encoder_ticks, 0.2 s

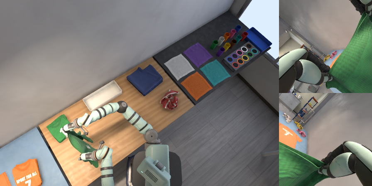R joints 98 65 -56 80 95 -73 47, 641 -236 1298, 38 10 -92, 89 22 39, 0, tips 13 35 105, 18 41 105, 3 38 106. L joints 134 30 -85 84 107 -111 128, 508 -67 1299, 39 8 -92, -90 -18 -39, 0, tips 11 -36 105, 18 -41 105, 4 -41 104. Torso joints 270. Base. Camera 212 45 2662, -4 -39 -92, -100 -2 5
3165,2790,1415,2954,3129,1221,2583,0,13,35,105,18,41,105,3,38,106,3577,2388,1085,3005,3265,783,3508,0,11,-36,105,18,-41,105,4,-41,104,270,0,0,2048

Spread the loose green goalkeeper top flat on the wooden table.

3162,2802,1419,2964,3133,1223,2582,0,18,72,81,15,17,91,5,26,98,3583,2381,1085,3001,3271,778,3512,0,18,-72,82,14,-17,91,4,-30,98,270,2,1,2048
